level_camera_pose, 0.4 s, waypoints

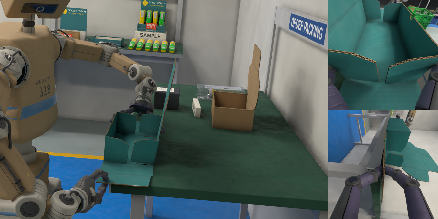R -120 559 1274, 33 8 94, 0 -100 9, 0, tips 0 -6 145, 0 7 146. L -55 526 1704, -8 41 -91, -99 -14 3, 126, tips 0 90 136, 0 -91 135. Base. Camera 1347, 2 26 97, 100 -8 0
R470640568533508594500400509000t500500500i500500500 L486632676492541409401486503126t500500500i500500500 B500500500

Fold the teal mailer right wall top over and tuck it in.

R469633570532548582502413550000t500521488i500469480 L486632676492540409401486503126t500498501i500504502
